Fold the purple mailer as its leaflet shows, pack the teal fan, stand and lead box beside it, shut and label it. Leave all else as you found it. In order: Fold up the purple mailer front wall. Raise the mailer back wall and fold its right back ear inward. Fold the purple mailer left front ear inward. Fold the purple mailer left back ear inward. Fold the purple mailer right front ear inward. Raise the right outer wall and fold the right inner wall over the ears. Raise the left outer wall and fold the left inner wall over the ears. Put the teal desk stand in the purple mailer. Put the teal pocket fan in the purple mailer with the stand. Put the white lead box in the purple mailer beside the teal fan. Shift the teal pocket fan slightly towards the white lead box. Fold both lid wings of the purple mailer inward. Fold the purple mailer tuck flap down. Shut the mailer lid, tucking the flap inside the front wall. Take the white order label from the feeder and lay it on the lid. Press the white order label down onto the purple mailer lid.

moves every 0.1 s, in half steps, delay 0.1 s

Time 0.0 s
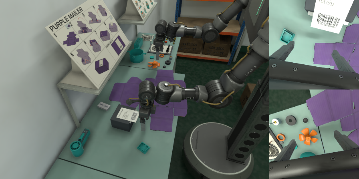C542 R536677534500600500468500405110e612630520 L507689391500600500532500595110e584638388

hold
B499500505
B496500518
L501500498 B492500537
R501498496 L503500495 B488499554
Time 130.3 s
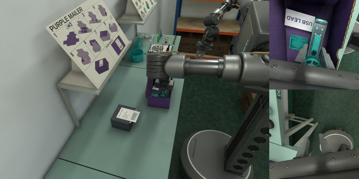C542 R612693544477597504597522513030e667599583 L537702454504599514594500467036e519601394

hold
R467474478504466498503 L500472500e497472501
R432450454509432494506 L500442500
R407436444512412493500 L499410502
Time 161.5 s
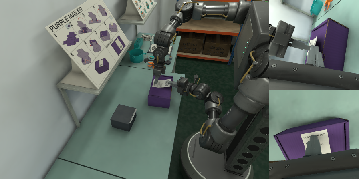C542 R524687466489599492522511597000e565593516 L545683462430525567528596494000e581681357

L500496500498500499513
L500492500
hold
L504498498
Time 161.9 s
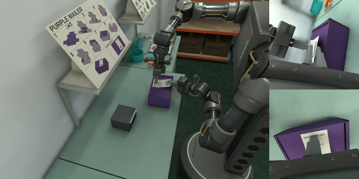C542 R524687466489599492522511597000e565593516 L544682462430526566528596493013e581681358

L516494487
L527488475
L529486464
R500508500 L526486458
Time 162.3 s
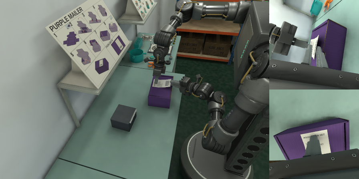C542 R524687466489599492522511597000e565593516 L548681459430526567529596493013e583682356

R503498499 L516486441e533498440
R508490498 L507486425e523488419
R522486496 L504486413502500501500e510478407
R534488492e504484512 L505484414
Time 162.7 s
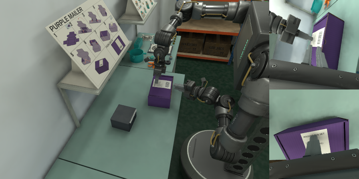C542 R525686466489599492522511597000e565592516 L551678446430526567529595493013e589681345

R543494490 L505486414
R540500491 L503486420500500500500
R525508495 L502492448
R511516498 L499496480
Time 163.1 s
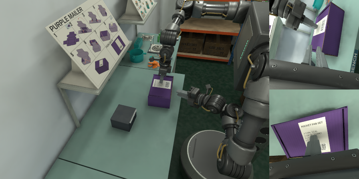C542 R533685464489599492522511597000e566590518 L552675429430526567529596493013e589675327

R502518501
R502518501
hold
R500508500
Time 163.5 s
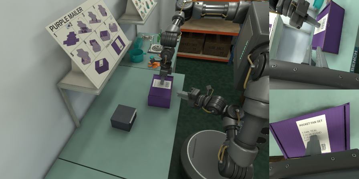C542 R534687464489599491522511597000e566592519 L552675428430526567528596493013e589674324

R503498499 L500502500
R507490500
R521486497
R534486492
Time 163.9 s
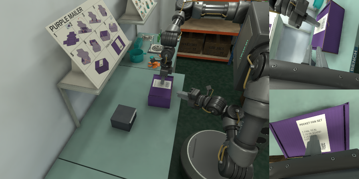C542 R534686464489599492522511597000e566592519 L552675428430526567529596493013e589674324

R543492490
R540500491
R525510495
R511516498
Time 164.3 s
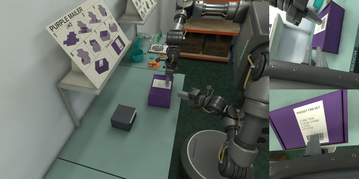C542 R542685462489599492522511597000e567591520 L552675428430526567529596493013e589674324

R503518499
R500516500
R500510500
hold
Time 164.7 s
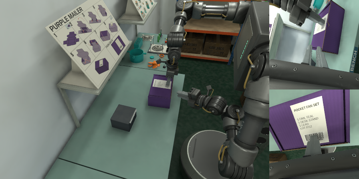C542 R543688462489599492522511597000e567593520 L552675428430526567529596493013e589674324

hold
hold
hold
R500486500 L497490501500500500524
R499462504500500500512 L499480502500500500540
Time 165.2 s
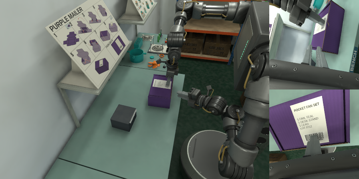C542 R543688462489599492522510597000e567593520 L552675428430525567528596493013e589674324

R504444522498508503500 L501474503501500498540e539506503
R516440545495516504528 L502476501500500500535e571508495
R523442562492522504500 L501484498e561504493
R527444571493524503519 L503494499
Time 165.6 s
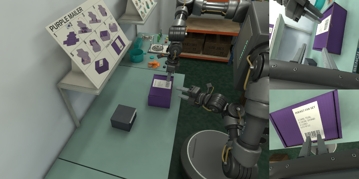C542 R544678466487599491527512595025e569586526 L552671428430526567529595494053e596675325

R523446576493526503500
R522446575492528504518e558460583
R524446575492528504500
R523448569492524504500
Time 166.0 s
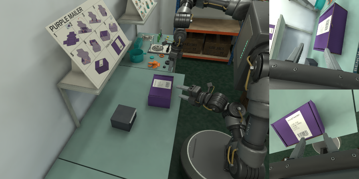C542 R549667481483598488543518588059e579579543 L552670428430526567529596493059e600675324

R517466546496516502500
hold
hold
hold
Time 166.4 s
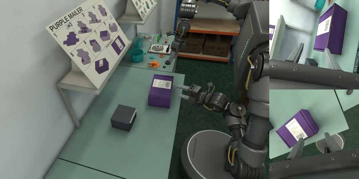C542 R553660490479597487553522582061e588575553 L552670429430525567528596493059e600675324

hold
hold
hold
L502500501
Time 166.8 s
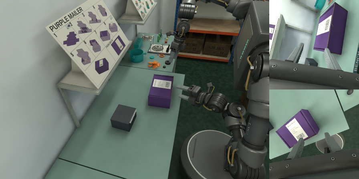C542 R552660490479597488553522582061e588575552 L552670428430525567528596493059e600675324

L502500501e511504502
hold
hold
hold
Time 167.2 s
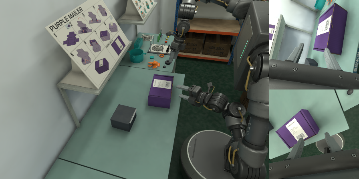C542 R552660490479597488553522582061e588575552 L552670428430525567528596493059e601675325

L500500500
hold
hold
hold
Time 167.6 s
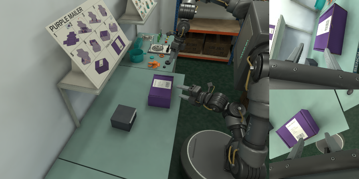C542 R552660490479597488553522582061e588575552 L552670429430525567528596493059e601675325

hold
hold
hold
hold
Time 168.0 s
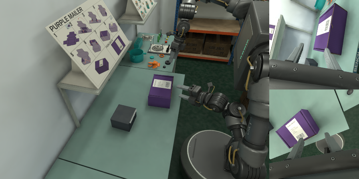C542 R552660490479597488553522582061e588575552 L552670429430525567528596493059e601675325

done
